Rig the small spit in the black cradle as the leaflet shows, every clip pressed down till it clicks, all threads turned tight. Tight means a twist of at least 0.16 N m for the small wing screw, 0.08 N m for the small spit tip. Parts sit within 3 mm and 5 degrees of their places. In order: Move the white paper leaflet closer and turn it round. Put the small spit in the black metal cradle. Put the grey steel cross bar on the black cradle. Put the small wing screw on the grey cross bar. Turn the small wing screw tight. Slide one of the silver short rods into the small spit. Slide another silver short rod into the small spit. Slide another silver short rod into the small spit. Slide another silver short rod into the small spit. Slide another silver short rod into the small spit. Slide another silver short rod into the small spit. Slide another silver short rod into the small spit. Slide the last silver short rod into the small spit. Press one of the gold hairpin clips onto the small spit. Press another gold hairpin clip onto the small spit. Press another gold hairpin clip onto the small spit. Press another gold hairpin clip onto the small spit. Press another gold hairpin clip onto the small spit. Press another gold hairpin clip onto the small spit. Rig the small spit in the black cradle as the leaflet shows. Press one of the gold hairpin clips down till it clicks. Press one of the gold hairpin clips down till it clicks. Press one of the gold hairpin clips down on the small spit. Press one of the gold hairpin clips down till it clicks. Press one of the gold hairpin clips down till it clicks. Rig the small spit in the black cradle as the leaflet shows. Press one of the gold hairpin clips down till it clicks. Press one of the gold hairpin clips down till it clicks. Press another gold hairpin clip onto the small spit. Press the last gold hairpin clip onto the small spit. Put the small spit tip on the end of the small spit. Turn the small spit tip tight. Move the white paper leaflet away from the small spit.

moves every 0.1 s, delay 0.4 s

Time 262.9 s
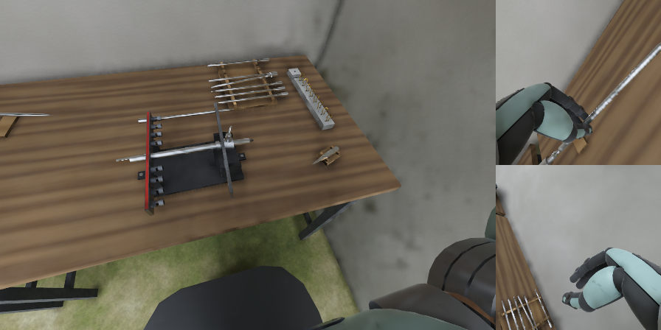C558 R534479341476594525434466567017t512525605i518554605m503554605e599506294 L353584330495600500504500400004t512470605i518453606m504453606e374553240

hold
hold
hold
hold
hold
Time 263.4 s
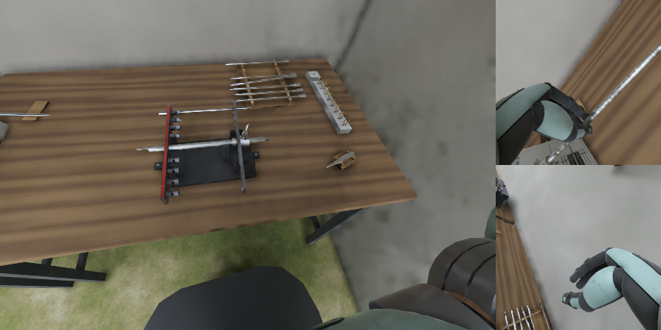C558 R534479342476594525434466567017t512525605i518554605m503554605e597506295 L353585330495600500504500400004t512470605i518453606m504453606e374553237

hold
hold
R499504499499499500500 L506499497
R496511499498499500500 L512501493500499500500
R491520500495498499500 L522504488500498500500
R487530500493496499500 L531507483500498500500
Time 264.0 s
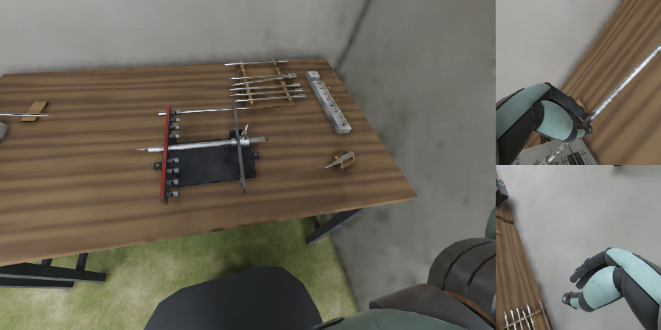C558 R534479341476594525434466567017t512525605i518554605m503554605e597505295 L353584330495600500504500400004t512470605i518453606m504453606e373553237

R483539501492494498500 L538510479500498500500
R481543502490494498500 L543511477500497500500
R479545502489494498500 L545512477500496499500
R479546502490494498500 L546513476500497499500
R480545502490494499500 L546513476499497499500
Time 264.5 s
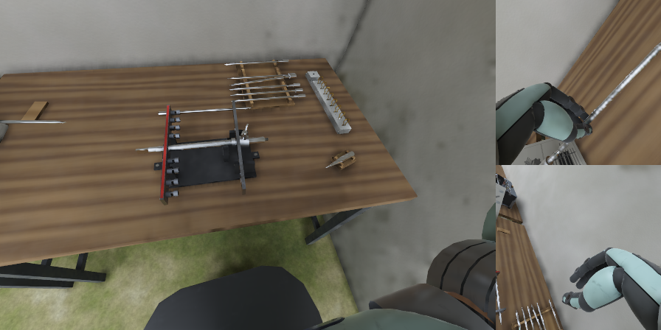C558 R530489342477596517431471567017t512525605i518554605m503554605e598509296 L362587326494600500507500400004t512469605i518453606m504453606e371553230

R480545501490494499500 L545512477499497499500
R480546501490494498500 L543512480500497499500
R479545502490494498500 L540512484500498500500
R479545502490494498500 L534511490500499500500
R479545502490494498500 L527509496500499499500
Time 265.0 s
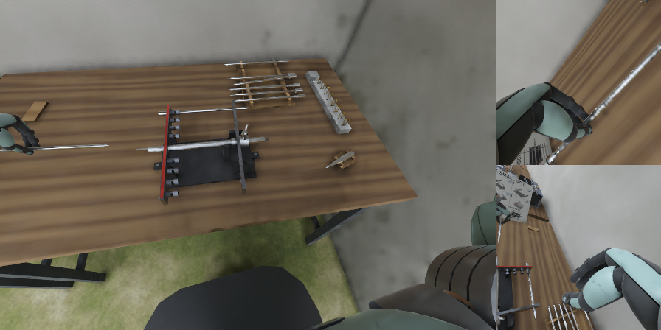C558 R518515343480598496423487562017t512525605i518554605m503554605e597519302 L386595313494600500513500401004t512470605i518453606m504453606e369551219

R479546502490494499500 L518506499
R479546502490495499500 L511503500
R479545501491495498500
R479545501491494498500
R479545501490494498500
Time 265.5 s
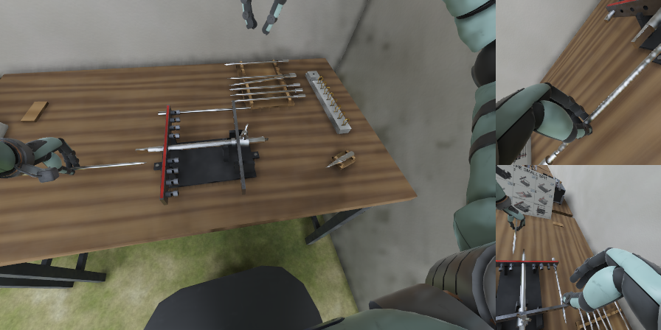C558 R506541343486596474416502554017t512525605i518554605m503554605e589531309 L406602307495600500517501401004t512470605i518453606m504453606e370556222

R479545501490495498500
R481541501492495499500 L501498499
R485535501493496499500
R490523500495497499500
R494514499498498500500
